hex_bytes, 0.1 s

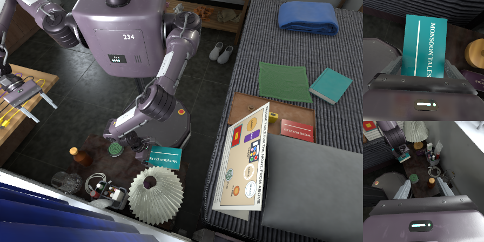R -545 619 414, 56 71 -43, -60 0 -80, 70. L -138 915 343, 50 87 -6, -12 0 -99, 108. Base. Camera 973, -1 86 51, 100 1 0

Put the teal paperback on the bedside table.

8047FC8018008008005E37EB8418247BB8008861AA800800800
